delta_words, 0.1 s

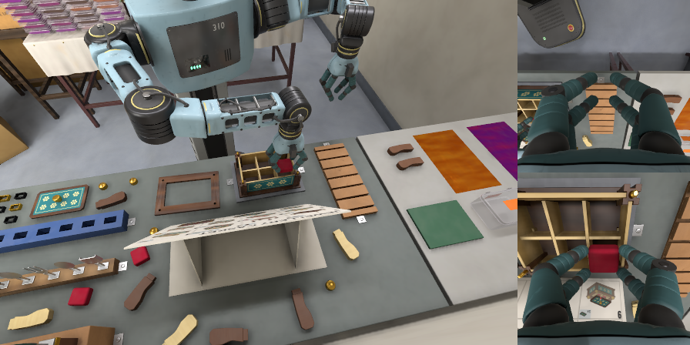R 78 596 449, 0 100 1, 98 0 19, 38, tips 19 -27 130, 19 27 131, -19 27 131, -19 -27 131. L 247 511 670, -1 100 0, 98 1 18, 15, tips 19 16 131, 19 -16 131, -19 -16 131, -19 16 131. Base. Camera 691, 0 82 57, 100 1 0

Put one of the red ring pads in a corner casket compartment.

R right 0 open 5t500497500i500503500m500503500r500497500 L right 0 open 1t500499500i500500500m500500500r500499500 B500500500
